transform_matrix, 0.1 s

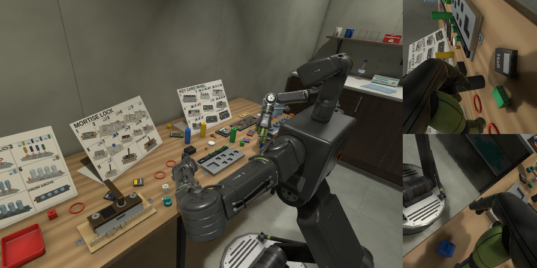R 330 -266 81, 0 0 -100, -39 92 0, 96, tips 15 -12 123, 24 106 124, 7 107 125, -10 40 66, -21 39 60. L 412 289 63, 71 1 -71, -2 100 -1, 31, tips 15 -15 124, 15 -78 125, 7 -44 74, -10 -41 66, -21 -39 60. Base. Camera -157 785 703, 59 -63 -50, -70 -71 7
right matrix: -0.922 -0.387 -0.002 0.330 -0.387 0.922 0.002 -0.266 0.001 0.003 -1.000 0.081; gripper: 0.096; thumb: 0.015 -0.012 0.123; index: 0.024 0.106 0.124; middle: 0.007 0.107 0.125; ring: -0.010 0.040 0.066; little: -0.021 0.039 0.060
left matrix: -0.707 -0.021 0.707 0.412 -0.024 1.000 0.006 0.289 -0.707 -0.013 -0.707 0.063; gripper: 0.031; thumb: 0.015 -0.015 0.124; index: 0.015 -0.078 0.125; middle: 0.007 -0.044 0.074; ring: -0.010 -0.041 0.066; little: -0.021 -0.039 0.060
base: 0.000 0.000 0.000

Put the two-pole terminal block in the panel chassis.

right matrix: -0.922 -0.387 -0.002 0.330 -0.387 0.922 0.003 -0.266 0.001 0.003 -1.000 0.081; middle: 0.007 0.106 0.125; ring: -0.010 0.040 0.065
left matrix: -0.707 -0.019 0.707 0.412 -0.022 1.000 0.005 0.289 -0.707 -0.012 -0.707 0.062
